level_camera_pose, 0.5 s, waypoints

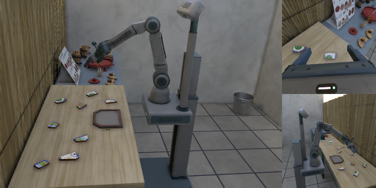R -328 606 1925, -51 65 56, 61 -18 77, 110. Base. Camera 895, 2 40 92, 100 -6 0
R418652731449565556561482577110 B500500500

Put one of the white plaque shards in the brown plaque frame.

R414699749478594526578500563110
